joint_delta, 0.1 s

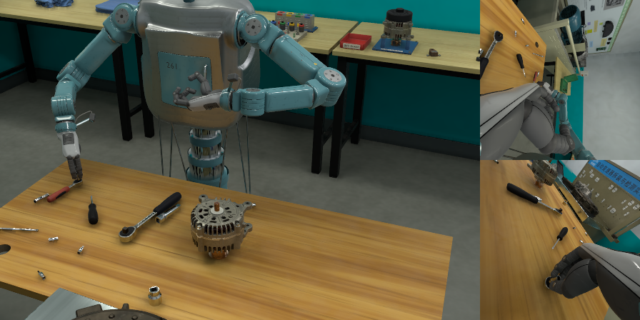R joints 30 44 -35 103 48 -58 -1, 496 -223 41, 0 0 -100, 82 58 0, 4, tips 15 37 124, 24 56 125, 7 55 126. L joints 39 63 -38 115 150 -50 55, 394 129 367, -41 -82 40, -58 57 58, 19, tips 17 -23 107, 17 -70 108, 6 -44 74. Torso joints 289. Base. Camera 1755 866 958, -81 -33 -48, -38 93 -1

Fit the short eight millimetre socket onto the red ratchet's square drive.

R500500500499500500500503t500498500i499502500m500502500 L500500500500500500500501t500500500i500500500m500500500 B500500500
